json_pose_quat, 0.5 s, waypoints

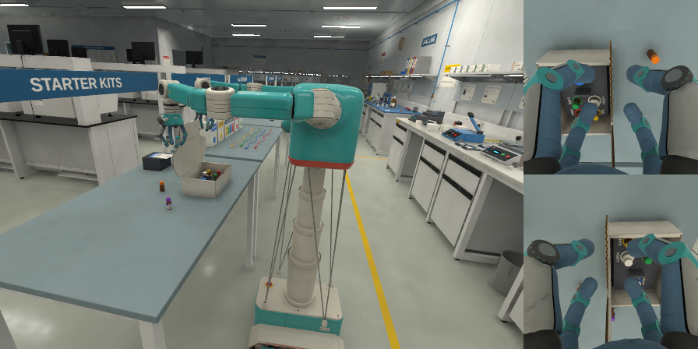R 583 -191 260, -1 1 -100, -67 75 2, 44, tips 0 -29 123, 29 0 123, 0 29 123, -28 0 123. L 601 139 256, 0 0 -100, 75 67 1, 43, tips 0 28 123, 28 0 123, 0 -28 123, -28 0 123. Base. Camera 120 1132 538, 10 -93 -36, -99 -13 4
{"right": {"position": [0.583, -0.191, 0.260], "rotation": [0.002, 0.356, -0.935, -0.007], "gripper": 0.044, "thumb": [0.000, -0.029, 0.123], "index": [0.029, 0.000, 0.123], "middle": [0.000, 0.029, 0.123], "ring": [-0.028, 0.000, 0.123]}, "left": {"position": [0.601, 0.139, 0.256], "rotation": [0.001, 0.409, 0.912, 0.003], "gripper": 0.043, "thumb": [0.000, 0.028, 0.123], "index": [0.028, 0.000, 0.123], "middle": [0.000, -0.028, 0.123], "ring": [-0.028, 0.000, 0.123]}, "base": [0.000, 0.000, 0.000]}

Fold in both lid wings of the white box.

{"right": {"position": [0.587, -0.191, 0.207], "rotation": [0.001, 0.363, -0.932, -0.007], "thumb": [0.000, -0.029, 0.122], "middle": [0.000, 0.028, 0.123], "ring": [-0.029, 0.000, 0.123]}, "left": {"position": [0.595, 0.137, 0.203], "rotation": [0.000, 0.403, 0.915, 0.002], "gripper": 0.044, "index": [0.029, 0.000, 0.124], "middle": [0.000, -0.029, 0.123], "ring": [-0.029, 0.000, 0.124]}}
